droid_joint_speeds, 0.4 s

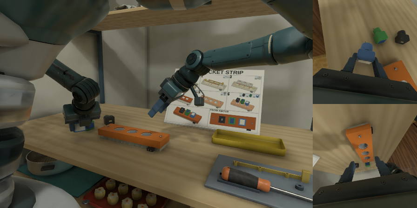R joints 65 49 -83 104 92 -46 -33, 462 -90 130, 13 63 -77, -98 21 0, 58. L joints 79 25 -122 109 39 -96 -33, 434 196 58, 48 51 -72, 74 -67 1, 45. Torso joints 451. Base. Camera -140 -244 281, 95 25 -20, 25 -97 1

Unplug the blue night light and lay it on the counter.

[0.00, 0.00, 0.00, 0.00, 0.00, 0.00, 0.00, 0.47, -0.15, -0.06, -0.06, -0.18, -0.10, 0.08, 0.02, 0.68, 0.000, 0.000, 0.000, 0.000]
